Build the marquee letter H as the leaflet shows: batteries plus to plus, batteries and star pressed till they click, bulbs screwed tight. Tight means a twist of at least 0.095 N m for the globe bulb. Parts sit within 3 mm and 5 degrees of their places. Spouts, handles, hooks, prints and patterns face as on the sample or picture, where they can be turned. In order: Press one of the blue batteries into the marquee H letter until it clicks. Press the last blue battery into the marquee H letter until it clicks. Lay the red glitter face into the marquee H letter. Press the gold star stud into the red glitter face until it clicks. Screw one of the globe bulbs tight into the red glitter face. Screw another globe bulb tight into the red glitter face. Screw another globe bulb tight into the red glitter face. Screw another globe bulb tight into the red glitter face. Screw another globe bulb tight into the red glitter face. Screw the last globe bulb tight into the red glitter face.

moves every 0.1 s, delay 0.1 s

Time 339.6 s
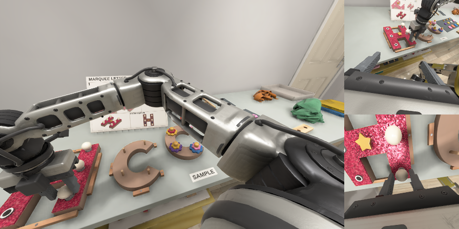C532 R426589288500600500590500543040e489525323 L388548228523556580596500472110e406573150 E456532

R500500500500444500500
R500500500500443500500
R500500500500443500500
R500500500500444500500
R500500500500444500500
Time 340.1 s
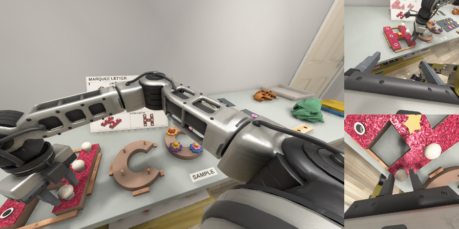C532 R426589288500600500499500600040e489529324 L388548228523556580596500472110e406573150 E456532

R500500500500444500500
R500500500500444500500
R500500500500444500500
R500500500500443500500
R500500500500443499500
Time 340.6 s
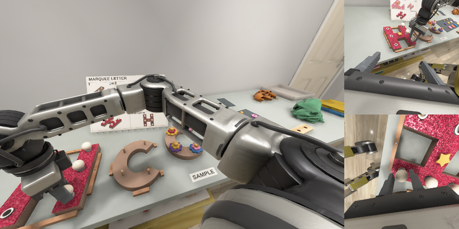C532 R426589288500600500413500550040e489530324 L388548228523556580596500472110e406573150 E456532

R500500500500444499500
R499500500500444500500
R500500500499444500500
R500500500500444500500
R500500500500444500500
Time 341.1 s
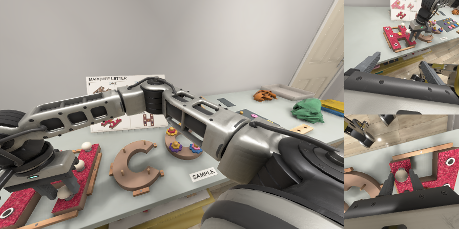C532 R426589288500600500412500452040e489532324 L388548228523556580596500472110e406573150 E456532

R500500499500443500500
R500501500500443499500
R500500500500444499500
R500500500500444500500
R500500500500444500500
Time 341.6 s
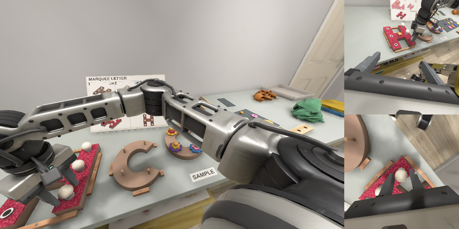C532 R426589288500600500487500401040e489533324 L388548228523556580596500472110e406573150 E456532

R500500500500456500500
R500500500500478500500
hold
hold
R500500500500500500489
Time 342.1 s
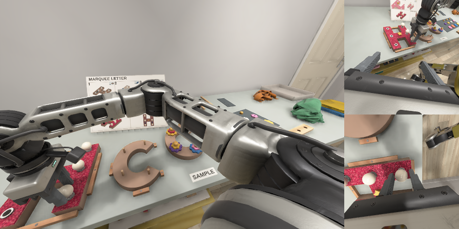C532 R426589288500600500536500407040e489534324 L388548228523556580596500472110e406573150 E456532

hold
hold
hold
R500500500500513500500e500497500
R500500500500534500500
R500500500500550500500
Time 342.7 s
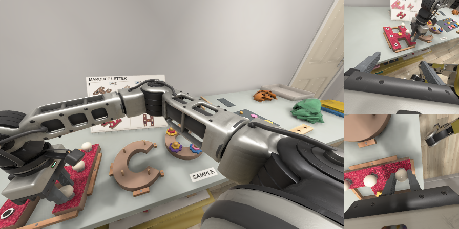C532 R426589288500600500515500401031e489533324 L388549228523556580596500472110e406574150 E456532

R500500500500556500500
R500500500500556500500
R500500500500556500500
R500500500500557500500
R500500500500557500500e501494500
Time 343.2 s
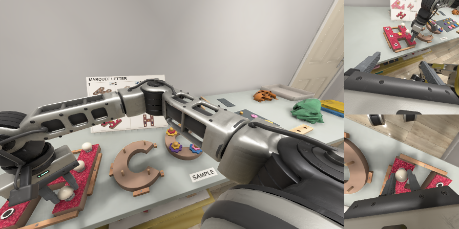C532 R426589288500600500423500436031e489533324 L388549228523556580596500472110e406574150 E456532

R500500500500556500500
R500500500501556500500
R500500500501556500500
R500500500500556500500
R500500500500557500500
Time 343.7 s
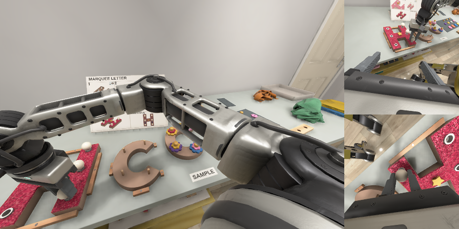C532 R426589288500600500406500533031e489530324 L388548228523556580596500472110e406573150 E456532

R500500500500557500500
R500500500500556500500
R500500500500556500500
R500500500501557500500
R500500500501557500500
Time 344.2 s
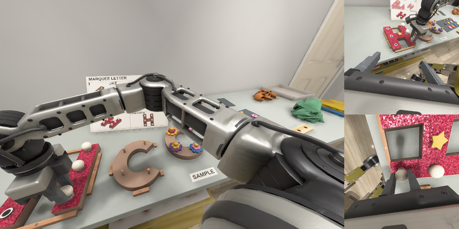C532 R426589288500600500481500598031e489529324 L388548228523556580596500472110e406573150 E456532

R500500500500556500500
R500500500500556500500
R500500500501556500500
R499500500501556500500
R500500500501557500500
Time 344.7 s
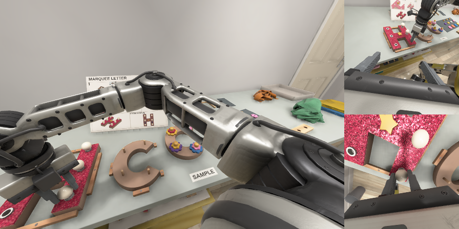C532 R426589288500600500567500574031e489528323 L388548228523556580596500472110e406573150 E456532

R500500501500557500500e500493499
R500500500500556500500
R500500500501556500500
R500500500501544500500
R500500500500522500500
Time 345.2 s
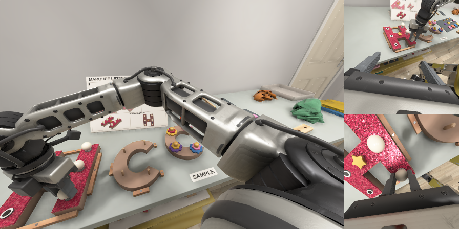C532 R426589288500600500598500482031e489525323 L388548228523556580596500472110e406574150 E456532

hold
hold
R500500500500500500509
hold
hold
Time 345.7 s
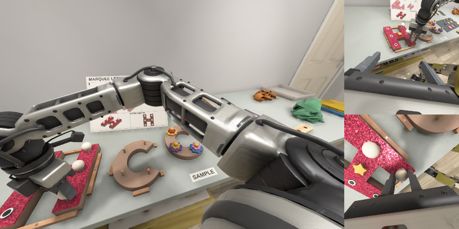C532 R426589288500600500596500471040e489525323 L388548228523556580596500472110e406574150 E456532

hold
R500500500500496500500
R500500500500477500500
R500500500500456500500
R500500500500446500500
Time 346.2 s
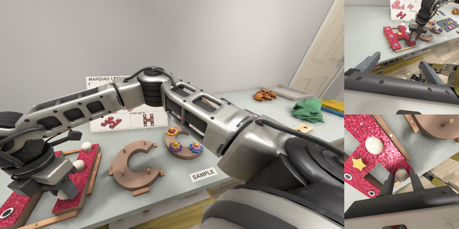C532 R426589288500600500600500504040e489525323 L388548228523556580596500472110e406573150 E456532

R500500500500444500500
R500500500500444500500
R500500500500444500500
R500500500500444500500
R500500500500444499500
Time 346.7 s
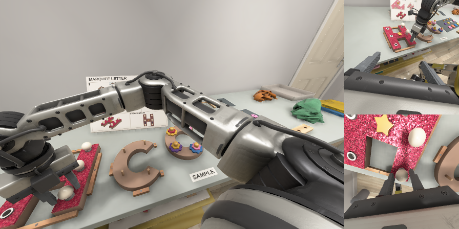C532 R426589288500600500549500587040e489528324 L388548228523556580596500472110e406573150 E456532

R500500500500443500500
R500500500500443500500
R500500500500444500500
R500500500500444500500
R500500500500444500500
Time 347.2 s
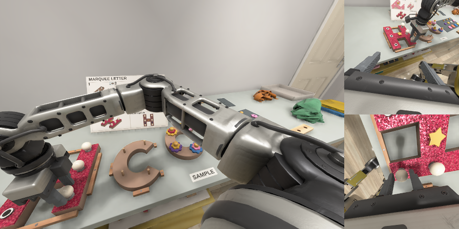C532 R426589288500600500450500586040e489530324 L388548228523556580596500472110e406573150 E456532

R500500500500444500500
R500500500500444500500
R500500500500443499500
R500500500500443499500
R500500500500444500500
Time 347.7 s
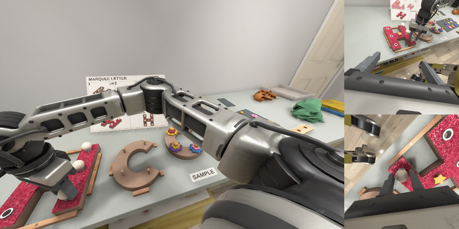C532 R426589288500600500400500501040e489532324 L388548228523556580596500472110e406574150 E456532

R500500500500444500500
R500501500500444500500
R500501500500444500500
R500500500500444499500
R500499500500443499500
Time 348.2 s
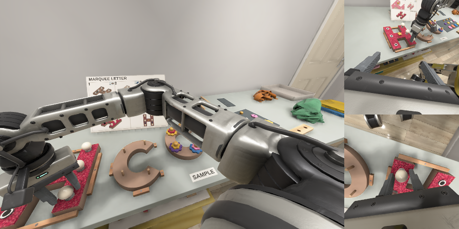C532 R426589288500600500448500415040e489533324 L388548228523556580596500472110e406573150 E456532

R500500500499443500500
R500500500500444500500
R500500500500448500500
R500500500500466500500
hold
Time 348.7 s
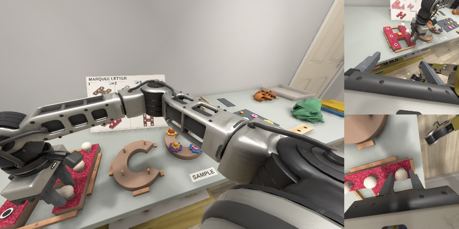C532 R426589288500600500532500405040e489534324 L388548228523556580596500472110e406574150 E456532

hold
R500500499500500500489
hold
R500500500
hold
R500500500500504500500
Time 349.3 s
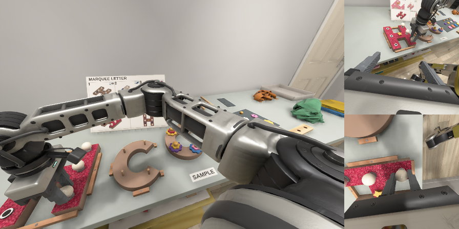C532 R426589288500600500537500407031e489534324 L388548228523556580596500472110e406573150 E456532

R500500500500524500500e499495499
R500500500500544500500
R500500500500555500500
R500500500500557500500
R500500500500557500500
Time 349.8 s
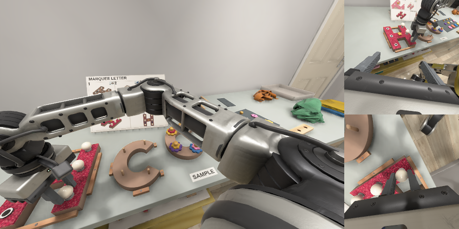C532 R426589288500600500484500401031e489532324 L388548228523556580596500472110e406573150 E456532

R500500500500557500500
R500500500500557500500
R500500500500557500500
R500500500500557500500
R500500500500557500500
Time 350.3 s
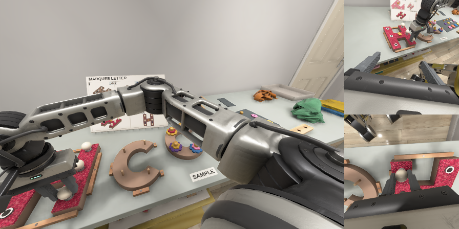C532 R426589288500600500403500474031e489532324 L388548228523556580596500472110e406573150 E456532

R500500500500557500500
R500500500501557500500
R500500500501557500500
R500500500500557500500
R500500500500557500500
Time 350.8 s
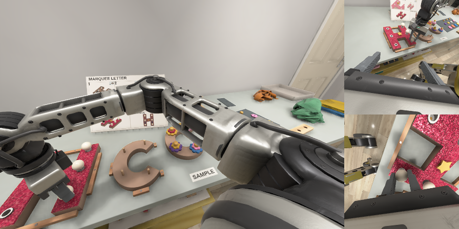C532 R426589288500600500429500571031e489531324 L388548228523556580596500472110e406573150 E456532

R500500500500557500500e501494500
R500500500500557500500
R500500500501557500500
R500500500501557500500
R500500500500557501500
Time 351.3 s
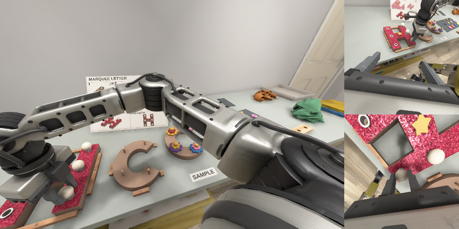C532 R426590288500600500526500597031e489528323 L388548228523556580596500472110e406573150 E456532

R500500500500558500500
R500500500500558500500
R500500500501557500500
R500500501501557500500
R500500501500558500500
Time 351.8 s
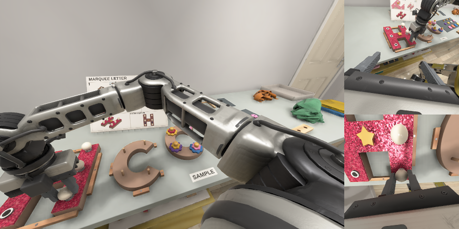C532 R426590288500600500596500527032e489527323 L388548228523556580596500472110e406573150 E456532

R500500500500558500500
R500500500500558500496e500491498
R500501500500554500500
R500500500500535500500
R499500500500515500500
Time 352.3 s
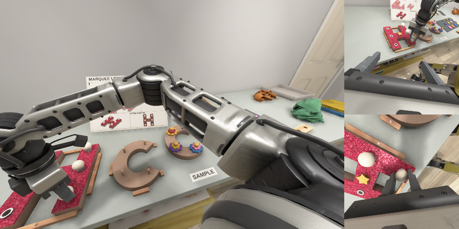C532 R426590288500600500580500440032e489524323 L388548228523556580596500472110e406573150 E456532

R499500500
hold
hold
hold
R500500500500501500512
hold
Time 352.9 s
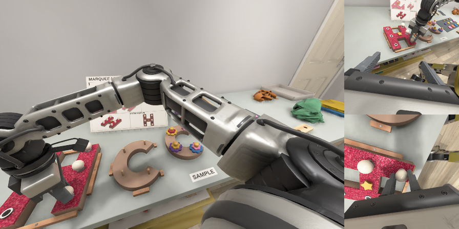C532 R426590288501600500572500430040e488523322 L388548228523556580596500472110e406573150 E456532

hold
hold
R500496500
R500489500
R501480502500499501500
R504473505501498501500
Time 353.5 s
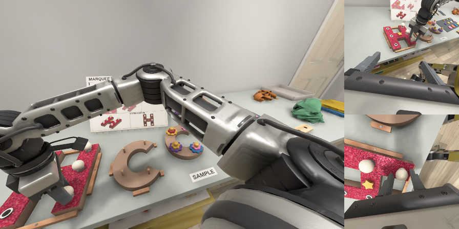C532 R426588288501600500571500430043e489522322 L388548228523556580596500472110e406573150 E456532

R513473514503495500500
R523479526505490501500
R532485535507487501500
R536488540509485501500
R537490541509484500505
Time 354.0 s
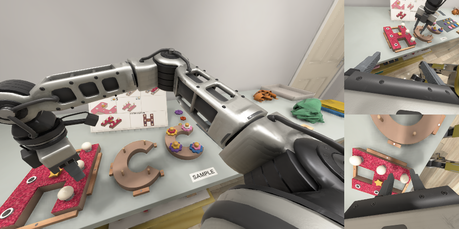C532 R435576298498600507580506440043e500515328 L388548228523556580596500472110e406573150 E456532

R537491542509484500500
R537491542510485500500
R537492542510485499500
R538494542510485498500
R538495542510485498500
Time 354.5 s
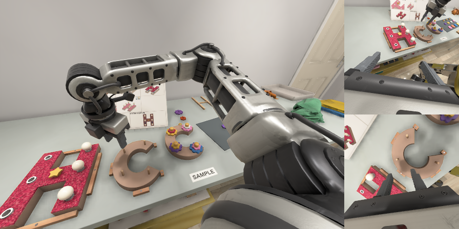C532 R457571323492597525594515470048e530514338 L388548228523556580596500472110e406573150 E456532

R538496542510485497500e550505502
R538498542510485497500e551508499
R537499542510485497500e549512496
R538500542511486496500e547514493
R538501542511486495500
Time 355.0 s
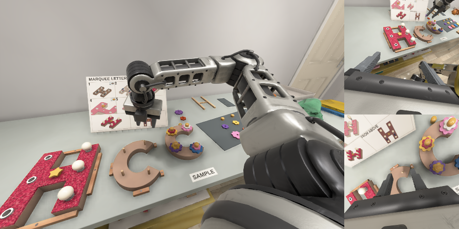C532 R477569345488591539599513500048e557519337 L387548228523556580596500472110e406573150 E456532

R538501542511486495500
R536502541511487495500
R534502538511488495500
R526502529508490496500
R516502517505494497500
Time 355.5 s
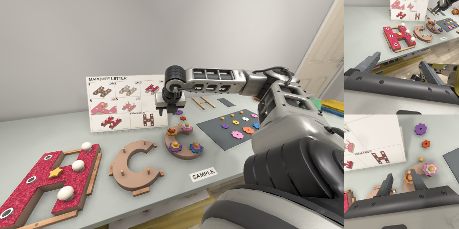C532 R495570365484584552597503523048e575528331 L388548228523556580596500472110e406573150 E456532

R507501507
hold
R500500500500500500500
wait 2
B499500503
B495500512
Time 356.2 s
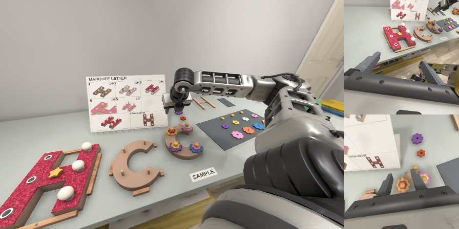C532 R499571370484582555596500529048e579531329 L388548228523556580596500472110e406573150 E456532

B489500525
R499499499 B482499538
L500500498 B477499549
B473499559
R499500500 L500500499 B470498567
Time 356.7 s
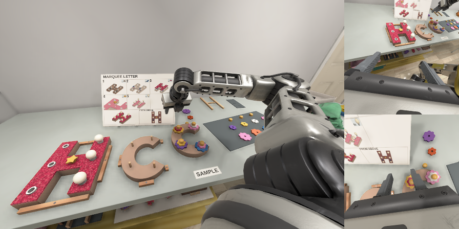C532 R499571370484582555596500529048e577531329 L387548228523556580596500472110e409574147 E456532

R499500500500499500500 B467498573
B466497577
B465497578
L500500500 B466498576
B467498572
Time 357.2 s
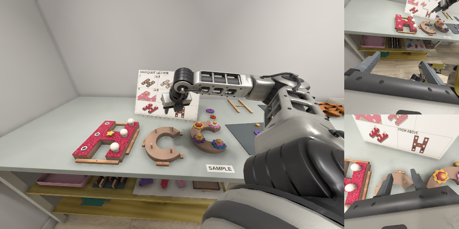C532 R499571370483582555596500529048e577531330 L387548228523556580596500472110e409574146 E456532

B470498566
R500500500 B474498559
B479499549
R500500500 B484500537
L500500501 B489500524
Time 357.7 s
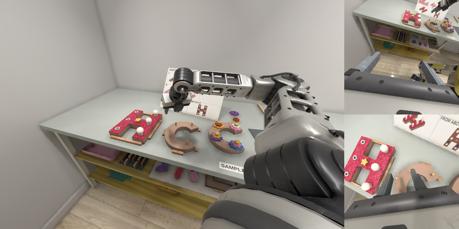C532 R498570370483582555596500529048e578531329 L387548227523556580596500472110e407574149 E456532

R501500501 L500500502 B495500511
R502500501500501500500 B503500504
B514500504
R499501500500500500500 B525500508
B536500511
